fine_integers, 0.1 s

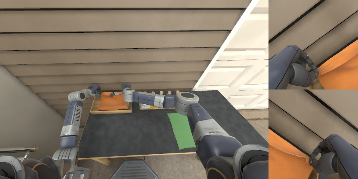R 635 66 105, 32 12 -94, 94 10 33, 0, tips 15 48 122, 15 61 125, 7 45 63, -10 43 56, -22 42 51. L 631 265 109, 31 -13 -94, -94 10 -33, 0, tips 16 -43 122, 16 -58 124, 7 -45 63, -10 -43 56, -22 -42 51. Base. Camera 115 -2 672, 70 -3 -72, -4 -100 0
63519,6632,10461,19526,22069,4571,0,1509,4772,12202,1547,6142,12471,686,4473,6255,-1042,4325,5602,-2188,4169,5052,63078,26495,10867,-19568,22110,-4626,0,1638,-4335,12198,1605,-5773,12367,655,-4484,6260,-1022,-4317,5586,-2207,-4202,5086,0,0,0

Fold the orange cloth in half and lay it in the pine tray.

62288,6641,9478,19636,22173,4416,0,1638,5778,11800,1785,4754,11967,682,4458,6331,-1063,4350,5594,-2131,4125,5114,61744,26464,9728,-19667,22217,-4386,0,1645,-5305,11785,1746,-4694,11970,648,-4444,6308,-1035,-4344,5577,-2162,-4187,5109,13,1,-2
